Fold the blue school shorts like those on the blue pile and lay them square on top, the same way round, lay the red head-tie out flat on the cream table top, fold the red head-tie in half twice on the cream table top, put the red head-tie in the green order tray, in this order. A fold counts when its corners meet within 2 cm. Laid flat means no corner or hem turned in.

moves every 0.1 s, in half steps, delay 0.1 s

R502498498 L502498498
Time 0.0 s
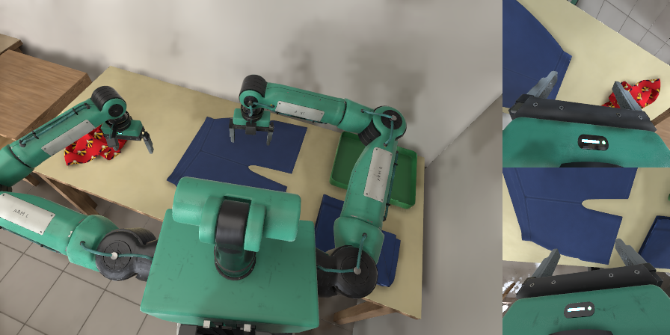C556 R509684396500600501600500492110e598641375 L408693390500600499400500507110e343652325

B498502494
B494508480
B489515463
B484520449
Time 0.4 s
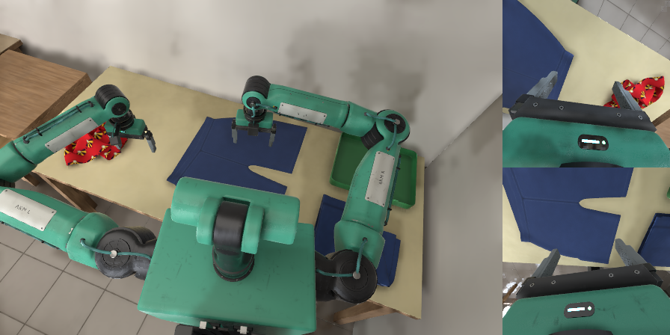C556 R512685394500600500599500488110e599641372 L411693393500600499401500511110e343652328

B482523442
B482524442
B484522447
B488516459
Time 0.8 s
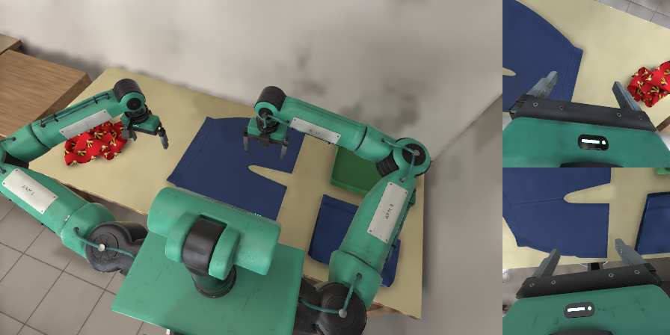C556 R521684384500600501596500472110e604641348 L422693399500600499404500528110e344652346

B493509476
hold
hold
hold
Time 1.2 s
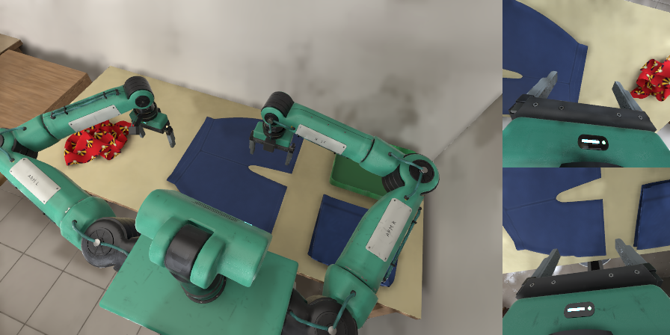C556 R525684380500600500594500466110e605642336 L427693401500600499406500533110e347652356

hold
hold
B502503500
B509511500
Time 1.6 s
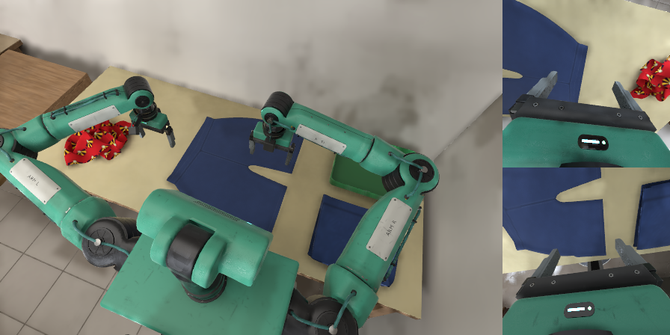C556 R524684380500600500594500466110e605641336 L426693401500600499406500533110e346652356

B518522500
B526532500
B532540500
B536545500
